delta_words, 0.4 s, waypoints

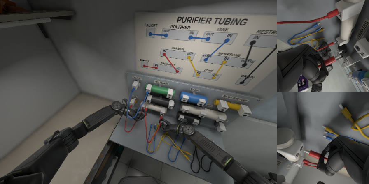R 157 626 353, -76 -19 63, -26 97 -2, 0, tips 15 30 91, 16 44 92, 6 38 53, -8 36 47, -18 35 43. L 54 523 351, 95 -32 -2, -31 -93 20, 0, tips 15 -33 90, 16 -46 92, 6 -38 52, -9 -36 47, -18 -35 43. Base. Head 0 44. Camera 746, 0 69 72, 100 0 0

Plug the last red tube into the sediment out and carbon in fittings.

R right 5 down 1 away 10 tipaway 0 open 1t502517490i504484488m500500500r500500500l500500500 L right 0t506474477i508528473m500500500r500501499l500500500 B500500500 E500500
